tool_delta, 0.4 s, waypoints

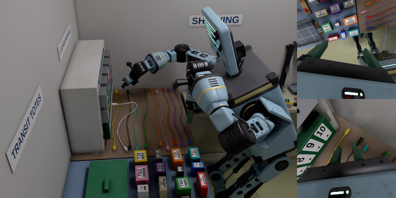R -158 958 1692, -50 77 41, 63 0 77, 32. L 189 723 1031, 0 100 1, 41 -1 91, 110. Base. Camera 1056, 0 53 85, 100 1 0

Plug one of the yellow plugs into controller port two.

R530525575482504522500 L500500499500500500500 B500500500
